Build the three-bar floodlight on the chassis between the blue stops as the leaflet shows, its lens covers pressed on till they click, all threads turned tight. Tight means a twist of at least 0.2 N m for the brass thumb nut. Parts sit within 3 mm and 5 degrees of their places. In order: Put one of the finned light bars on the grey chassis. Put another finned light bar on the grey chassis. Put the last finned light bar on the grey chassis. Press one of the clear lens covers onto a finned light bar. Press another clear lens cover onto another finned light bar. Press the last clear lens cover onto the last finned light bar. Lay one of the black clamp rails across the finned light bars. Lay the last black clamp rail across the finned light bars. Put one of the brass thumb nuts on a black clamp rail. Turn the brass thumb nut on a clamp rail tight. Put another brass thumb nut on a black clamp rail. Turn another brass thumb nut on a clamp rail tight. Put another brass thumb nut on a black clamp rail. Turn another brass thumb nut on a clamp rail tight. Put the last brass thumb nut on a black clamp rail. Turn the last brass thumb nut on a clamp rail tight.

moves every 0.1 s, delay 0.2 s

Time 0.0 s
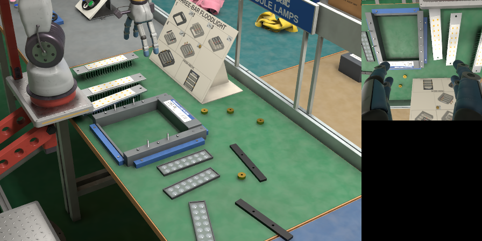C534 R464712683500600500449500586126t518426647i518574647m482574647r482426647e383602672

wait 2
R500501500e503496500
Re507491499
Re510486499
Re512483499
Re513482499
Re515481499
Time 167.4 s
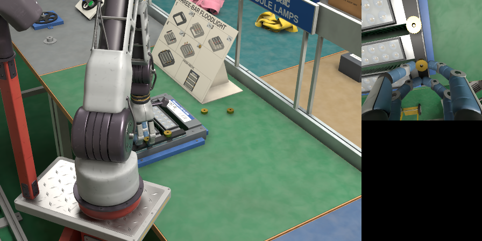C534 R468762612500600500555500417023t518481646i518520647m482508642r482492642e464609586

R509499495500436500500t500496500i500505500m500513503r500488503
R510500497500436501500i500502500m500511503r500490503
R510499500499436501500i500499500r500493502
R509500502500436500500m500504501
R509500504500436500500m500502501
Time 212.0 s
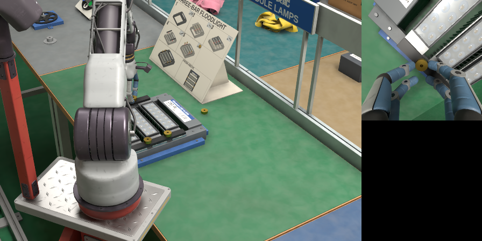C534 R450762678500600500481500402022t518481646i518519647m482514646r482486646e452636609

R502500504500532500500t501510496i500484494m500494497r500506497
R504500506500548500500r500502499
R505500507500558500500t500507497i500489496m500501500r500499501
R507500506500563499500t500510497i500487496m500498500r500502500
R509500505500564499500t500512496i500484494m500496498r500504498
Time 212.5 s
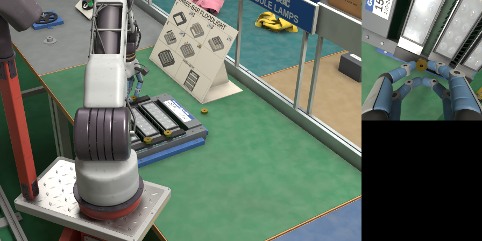C534 R452762681500600500429499429019t518483646i518518646m482506642r482493642e453637610

R510500503500564500500t500514495i500482493m500493497r500507497
R510500500500564500500t500515494i500479492m500491496r500509496
R509500498500564499500t500516493i500477490m500489495r500511495
R509500496500564499500t500517492i500476489m500488494r500511494
R508500494500564500500
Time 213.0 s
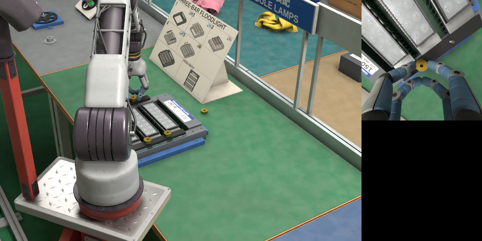C534 R456762682500600500405500531018t518483646i518517646m482506642r482494642e456638611

R506500493500564500500m500489494
R504500492500564499500
R503500491500563499500
R501500490500564500500
R499500490500564500500
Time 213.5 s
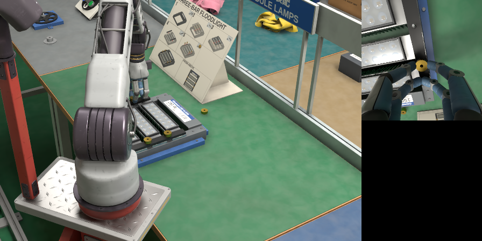C534 R459762678500600500484500599018t518483646i518517646m482505642r482494642e457636609

R496499491500564499500
R494499492500564499500
R493500493500564500500
R491500495500564500500
R490500497500564500500
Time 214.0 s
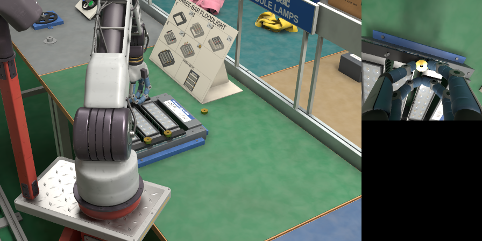C534 R458762674500600500581500558018t518483646i518517646m482505642r482494642e456633607

R490499499500564499500
R491499501500564499500
R491500504500564499500
R492500506500564500500
R493500507500562500500
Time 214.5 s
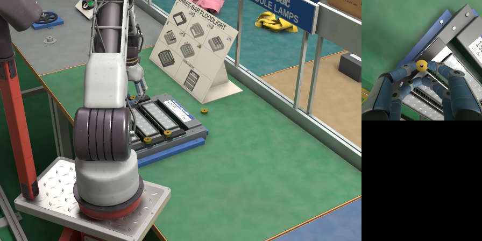C534 R453762673500600499589500454018t518483646i518517646m482505642r482494642e453633608

R495500507500555500500
R497500506500545499500t500512495i500482493m500492496r500508496
R499500504500528499500t500504499i500493498m500497499r500503499
R500499501500510500500t500499500i500501500m500501500r500499500
R501499498500488500500
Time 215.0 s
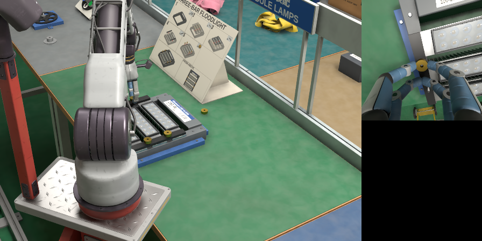C534 R450762676500600499525499403019t518483646i518518646m482506642r482494642e452635609

R502499495500469500500m500501500
R503499493500452500500t500500499i500501500r500499500
R506498493500442501500t500497500i500503500m500502500r500497500
R508499494500437501500t500494500i500505500m500509502r500491502
R509499495500436501500t500494501i500505500m500513503r500489503
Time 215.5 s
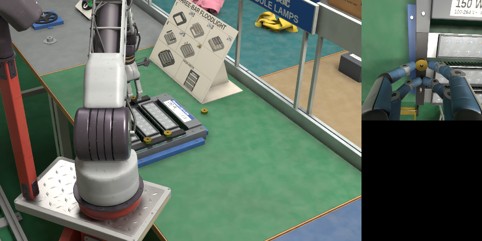C534 R452761674500600500573500431024t518481646i518521647m482508643r482491642e453633608

R509499497500436500500t500497500i500502500m500512503r500489503
R510499500500436500500t501500500m500508502r500492502
R510500502500436501500i500499500m500505501
R509501504500436501500t500501500r500497501
R508500506500436501500
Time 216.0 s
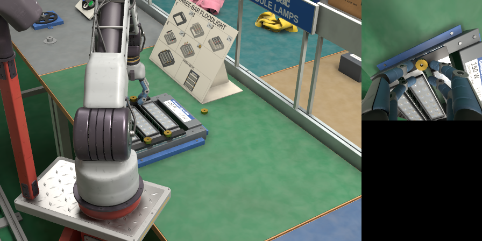C534 R457761673500600500594500534032t519476646i518524647m482521646r482478646e456632607

R506500507500435500500
R505500508500435500500
R502500509500436500500
R501500511500436501500
R498501510500436501500
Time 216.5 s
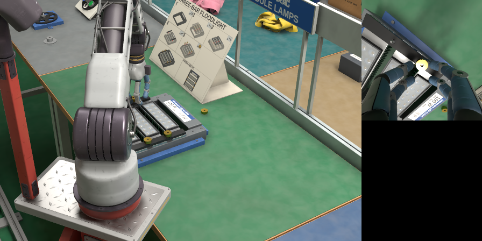C534 R459761677500600500511500599031t518477646i518524647m482523646r482477646e457634608

R497500509500436500500
R494500508500436500500
R492500507500436500500
R491501505500436501500
R490500503500436501500
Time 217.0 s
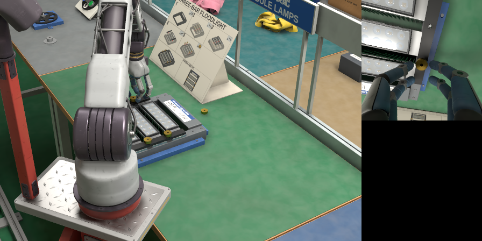C534 R457761681500600500416500555031t518477646i518524647m482523646r482477647e456638610

R491500501500436500500
R490500498500436500500
R491500496500436500500
R492500494500436501500
R493500493500437501500t500501500i500498500m500499500r500502500
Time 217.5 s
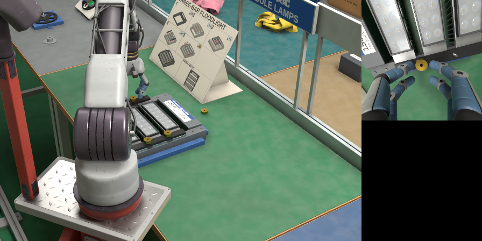C534 R453761681500600500413500450031t518477646i518524647m482523646r482477647e453638610

R495501493500445500500t500505500i500495500m500496500r500505500
R497502494500455500500
R499501496500473500500t500504500i500495500m500496500r500505500
Rt500504500i500495500m500496500r500505500
Rt500499500i500498500m500496500
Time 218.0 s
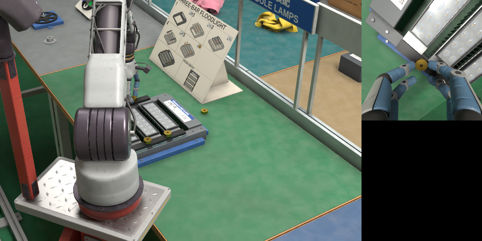C534 R450762678500600500480500402022t518481646i518519647m482519646r482482647e452636609

Ri500501500m500496500r500503500
Rt500505498i500493497m500496498r500505498
R501500502500509500500t500512496i500484494m500488495r500513494
R501500504500524500500t500518493i500475489m500480490r500521489
R503500506500540500500t500517493i500475489m500482492r500518491
R505500507500553500500t500517493i500475489r500513494
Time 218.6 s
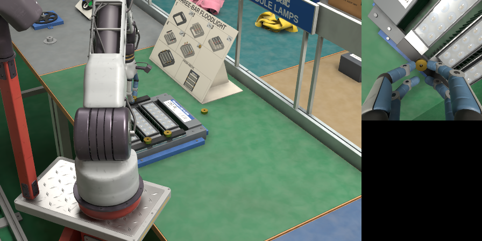C534 R451762679500600500474500403018t518483646i518517646m482509643r482493643e452636609

R507500507500561500500
R508500506500564499500
R509500504500564499500
R510500502500564499500
R510500499500564500500
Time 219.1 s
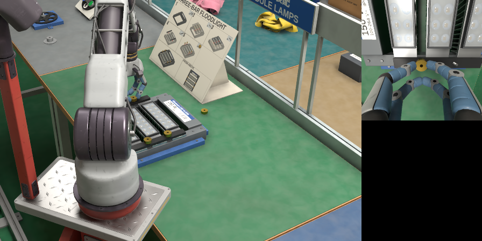C534 R453762682500600500406500466017t518483646i518516646m482507642r482496642e454638611

R510500497500564500500
R509499495500564500500
R508499493500564499500
R506500492500564499500
R504500491500563499500
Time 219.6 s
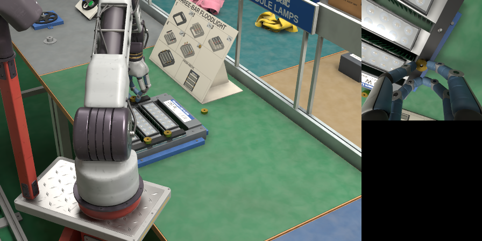C534 R458762681499600500427500569017t518483646i518517646m482507642r482496642e457637610

R502500490500563500500
R500500490500564500500
R498500490500564500500
R495500491500564500500
R493500492500564500500
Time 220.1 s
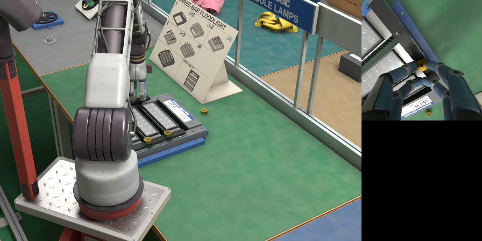C534 R459762676500600500528500596017t518483646i518517646m482507642r482496642e457634608

R492500494500564500500
R491499496500564499500
R490499498500564499500
R490500500500564500500
R490500502500564500500
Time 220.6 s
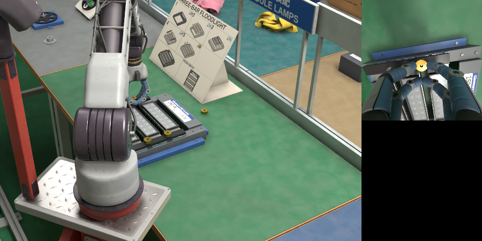C534 R456762673500600500598500518017t518484646i518517646m482507642r482496642e455632607

R491500504500564500500
R492500506500564500500
R494500507500559500500
R496500507500551500500
R498500505500536500500t500509497i499487495m500494497r500506497
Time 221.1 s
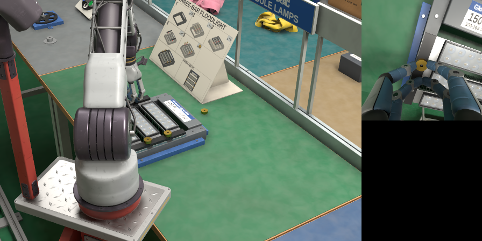C534 R451762675500600500561500421017t518483646i518517646m482507642r482496642e453634608

R499499503500520500500t500501500i500499500m500499500r500501500
R500499500500499500500t500499500i500501500m500501500r500499500
R501499497500479500500
R503499494500461500500t500499499i500500499m500501499r500499499
R505499493500448500500i500500499m500501500r500499500
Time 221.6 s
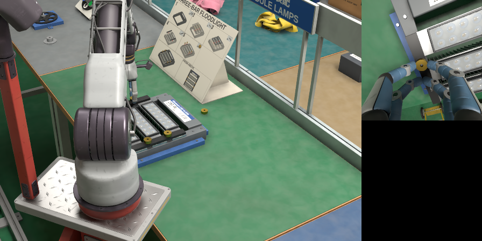C534 R451762676499600500528500404021t518482647i518519647m482508643r482494643e452634608

R507499493500441500500t500496500i500504500m500505501r500495501
R508499494500439500500t500494500i500505500m500510503r500488503
R508499496500439501500i500504500m500511503r500486503
R509499499500438501500t501499500m500509502
R510500501500438501500m500506501r500493501
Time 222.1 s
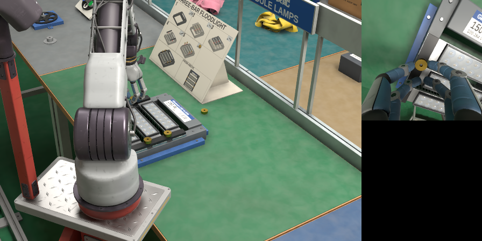C534 R454761673500600500594500465031t518476646i518523647m482515644r482487644e454632607

R510500502500438500500m500504501r500496501
R509501504500439500500
R507500506500439500500
R506500508500438501500
R504500508500438501500
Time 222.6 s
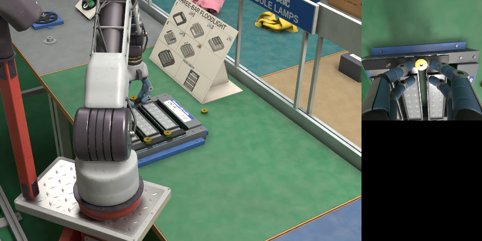C534 R458761674500600500576500565031t519476646i518524646m482523646r482477646e457633607

R503500509500439500500
R500500509500439500500
R498500509500438500500
R496500509500438500500
R495500508500438500500
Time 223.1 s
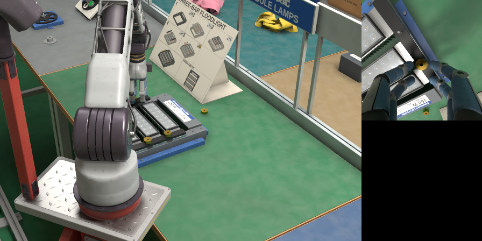C534 R459761678500600500481500598031t519476646i518524646m482523646r482477646e457636609

R493500507500439501500
R492501505500439501500
R491501504500439500500
R491501501500438500500
R491500499500438500500
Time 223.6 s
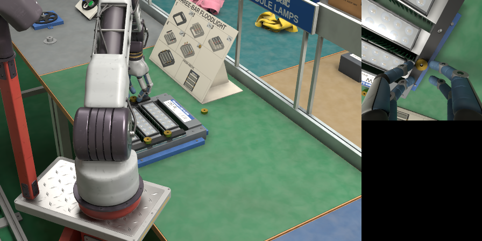C534 R456761682499600500405500531031t519476646i518524646m482523646r482477646e455638610

R492500498500443500500t500503500i500497500m500497500r500503500
R492501497500451500500t500506500i500494500m500495500r500504500
R495501497500466500500t500506500i500491500
R498500498500483500500i500496500m500495500r500504500
Rt500499500i500501500m500495500r500504500
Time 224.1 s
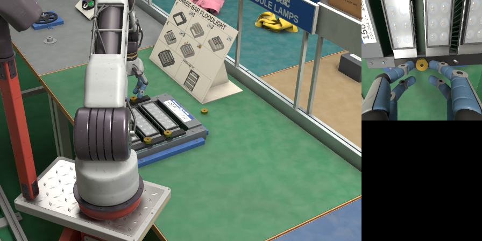C534 R452762681500600500420500440024t519480646i518520646m482520646r482480646e453637610

Rr500504500
Rt500501500i500497499m500499500r500501500
R500500500500502500500t500510497i500486496m500490496r500510496
R502500502500514500500t500520492i500472488m500476488r500523489
R504500503500528500500t500528485i500461477m500465478r500534479
